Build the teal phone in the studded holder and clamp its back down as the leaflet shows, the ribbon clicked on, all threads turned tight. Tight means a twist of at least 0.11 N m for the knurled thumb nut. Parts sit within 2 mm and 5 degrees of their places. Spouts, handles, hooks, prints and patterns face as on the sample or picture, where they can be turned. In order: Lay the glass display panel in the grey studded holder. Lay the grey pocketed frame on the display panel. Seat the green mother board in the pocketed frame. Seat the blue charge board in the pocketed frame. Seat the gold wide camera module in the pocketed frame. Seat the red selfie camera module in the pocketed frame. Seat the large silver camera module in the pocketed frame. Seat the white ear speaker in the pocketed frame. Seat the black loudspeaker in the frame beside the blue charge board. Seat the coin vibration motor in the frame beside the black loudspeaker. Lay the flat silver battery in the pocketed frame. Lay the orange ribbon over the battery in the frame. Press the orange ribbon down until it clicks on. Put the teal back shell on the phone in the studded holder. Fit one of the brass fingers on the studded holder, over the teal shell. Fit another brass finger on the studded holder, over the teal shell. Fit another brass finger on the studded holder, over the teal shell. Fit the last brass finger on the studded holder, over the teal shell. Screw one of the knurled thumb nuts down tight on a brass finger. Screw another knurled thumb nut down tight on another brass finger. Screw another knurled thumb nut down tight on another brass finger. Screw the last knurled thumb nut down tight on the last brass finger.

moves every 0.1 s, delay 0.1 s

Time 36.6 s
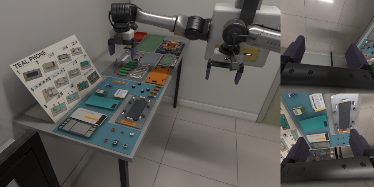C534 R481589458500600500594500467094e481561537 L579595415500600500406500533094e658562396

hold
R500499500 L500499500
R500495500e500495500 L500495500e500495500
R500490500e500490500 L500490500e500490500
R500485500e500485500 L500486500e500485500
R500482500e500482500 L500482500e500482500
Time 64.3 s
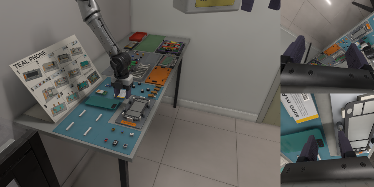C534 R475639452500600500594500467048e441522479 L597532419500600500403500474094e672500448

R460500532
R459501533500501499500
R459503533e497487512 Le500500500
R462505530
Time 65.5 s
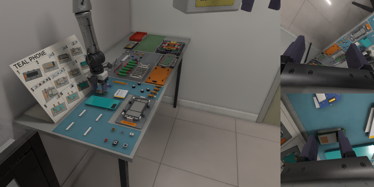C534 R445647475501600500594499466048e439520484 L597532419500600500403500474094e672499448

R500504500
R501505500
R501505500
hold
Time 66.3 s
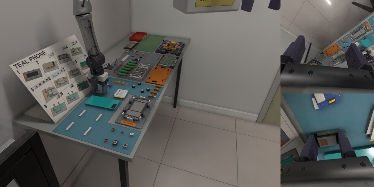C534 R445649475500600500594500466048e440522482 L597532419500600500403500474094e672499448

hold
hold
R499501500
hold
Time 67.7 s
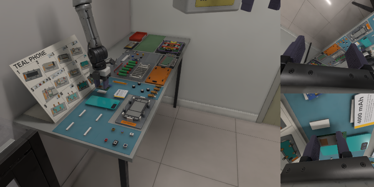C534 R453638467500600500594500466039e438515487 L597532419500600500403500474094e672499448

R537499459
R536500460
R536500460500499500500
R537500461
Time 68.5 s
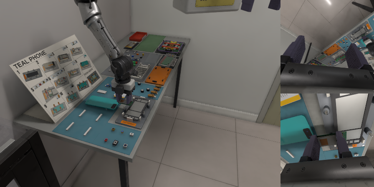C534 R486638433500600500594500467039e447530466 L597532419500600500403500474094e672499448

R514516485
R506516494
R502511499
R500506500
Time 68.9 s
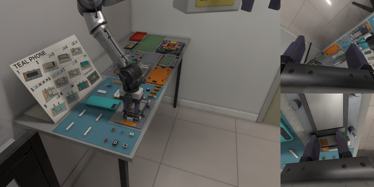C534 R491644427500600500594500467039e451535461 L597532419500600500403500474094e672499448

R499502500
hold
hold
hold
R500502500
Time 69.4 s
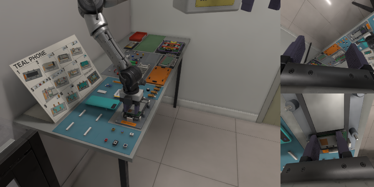C534 R491645427500600500594500467039e451536461 L597532419500600500403500474094e672499448

R500503500
R500504501
R500504500
hold
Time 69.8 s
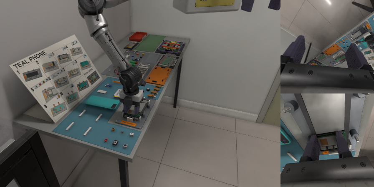C534 R491647428500600500594500467039e451537460 L597532419500600500403500474094e672500448

hold
hold
R500500500500500500510
R500500500500500500504
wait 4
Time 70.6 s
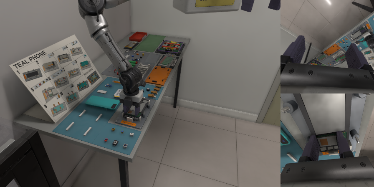C534 R491647427500600500594500467043e451537460 L597532419500600500403500474094e672499448

R500496500
R500491500
R498485503501500500477
R496481509502499499500
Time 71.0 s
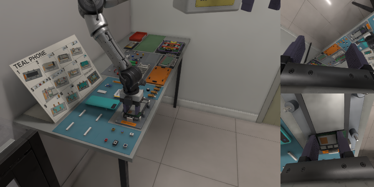C534 R491644427500600500594500467039e450534462 L597532419500600500403500474094e672499448

R490483520505498498500
R482491534508498497500
R477497544510497497500
R475498548512497496500
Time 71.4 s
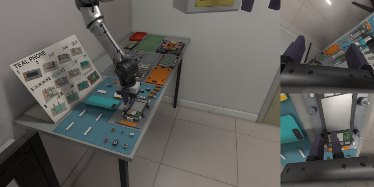C534 R485638438503600509595500470020e445528470 L597532419500600500403500474094e672500448

R475498548512497496500
R475498548512497496500
R476499549512496497500
R475499548512496497500
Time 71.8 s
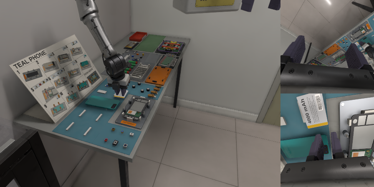C534 R474637459507596527597500474020e441522478 L597532419500600500403500474094e672500448

R475498548512497497500
R475498548512497497500
R475499548512497497500
R476501547511497497500
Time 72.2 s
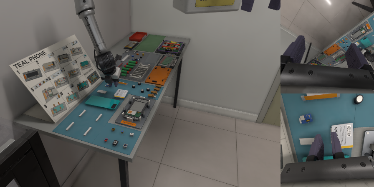C534 R462637480509589544598500479020e440519482 L597532419500600500403500474094e672500448

R479507541510497498500
R484516531508497499500
R491519518505498499500
R497515508
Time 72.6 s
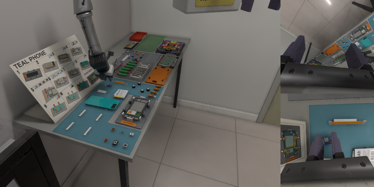C534 R453641496510582556599500483020e441524480 L597532419500600500403500474094e672500448

R499509501
hold
hold
hold
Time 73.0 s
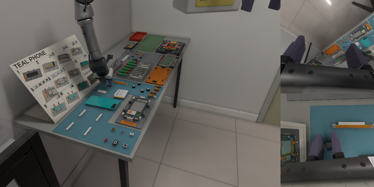C534 R453645496510582557599500484020e441526479 L597532419500600500403500474094e672499448

R500502500
R500504500500499500500
R501505501
R500504500
R500502500
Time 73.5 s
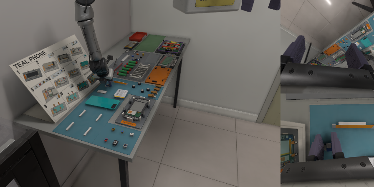C534 R453646497509582557599500485020e442527478 L597532419500600500403500474094e672499448

hold
R501500500500500500488
hold
hold
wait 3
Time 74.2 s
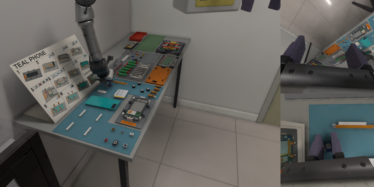C534 R453647497509582557599500485020e442528478 L597532419500600500403500474094e672499448

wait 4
R500500500500500500497
R500500500500500500497
hold
hold
R500494500
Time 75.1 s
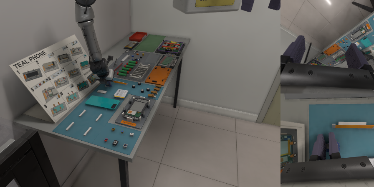C534 R453647497509582557599500485011e442528478 L597532419500600500403500474094e672499448

R501487499
R507482494500501500500
R516481487500502500500
R528488478500503500500
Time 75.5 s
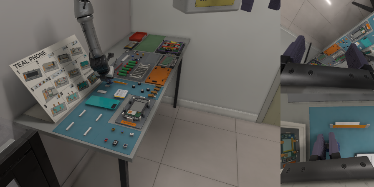C534 R457640494510582557599500483011e440522481 L597532419500600500403500474094e672500448

R537496470500503500500
R541500466500504500500
R541501465500504500500
R540500466500505500500
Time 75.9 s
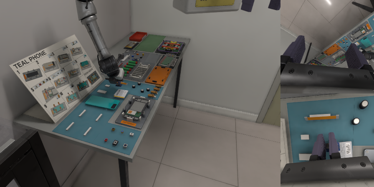C534 R474639481513582556598500478011e442526476 L597532419500600500403500474094e672499448

R541500465500505500500
R541500465500504500500
R541500465500504500500
R540500467500504500500e514516476
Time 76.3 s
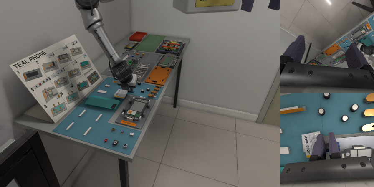C534 R492639466516582555596500471011e447534468 L597532419500600500403500474094e672499448

R538501469500504499500e515514475
R528503476500503499500e513513481
R516506486500502500500
R506508495
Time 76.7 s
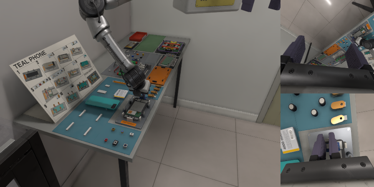C534 R505640456519582554594500467011e452539460 L597532419500600500403500474094e672499448

R501509499
R499506500
hold
hold
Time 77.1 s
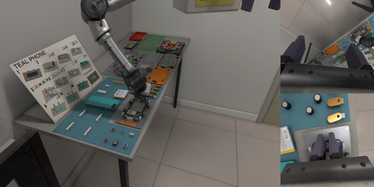C534 R505642456519582554594500467011e453541459 L597532419500600500403500474094e672499448

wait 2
R501501501
R501502501
R501502500
R500503500
R500503500
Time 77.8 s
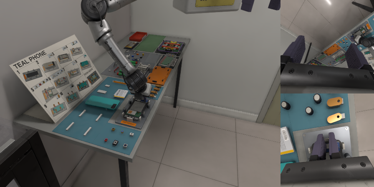C534 R505643456519582554594500467011e454542459 L597532419500600500403500474094e672499448

R500503500
hold
hold
hold
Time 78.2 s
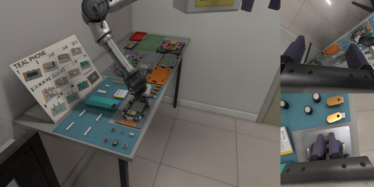C534 R505644456519582554594500467011e454542459 L597532419500600500403500474094e672499448

R500500500500500501504
hold
hold
hold
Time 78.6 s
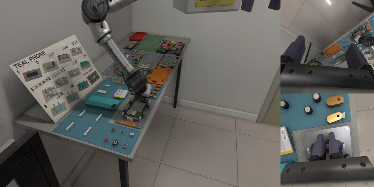C534 R505644456518582554594501467013e454542458 L597532419500600500403500474094e672499448

hold
hold
R500497500
R500491500500500499500
R496487495500500499505
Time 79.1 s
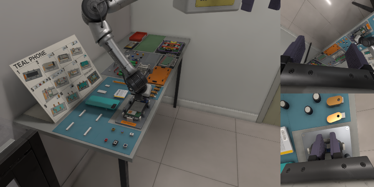C534 R506643456518582554594501467015e453541459 L597532419500600500403500474094e672499448

R490488486
R483492474
R476497462
R471499456
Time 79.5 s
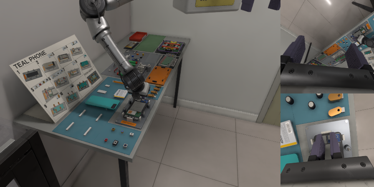C534 R500639447519582554594500467018e453539459 L597532419500600500403500474094e672499448

R470500454
R470500454
R470500455
R470501455e518509479
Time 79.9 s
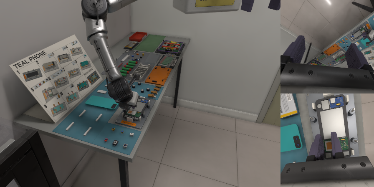C534 R488639427519582554594500467020e458542453 L597532419500600500403500474094e672499448

R469501454
R473504459
R480510469
R488514481
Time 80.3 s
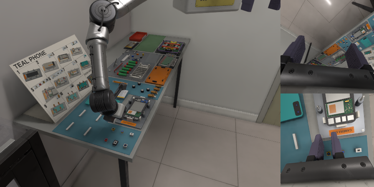C534 R476640408520582554594499467020e469549444 L597532419500600500403500474094e672499448

R495513492
R498510499
R499505501
hold
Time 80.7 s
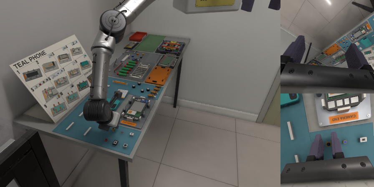C534 R474644405519582554594500467020e474554442 L597532419500600500403500474094e672499448

hold
hold
hold
R500501500
R500503500
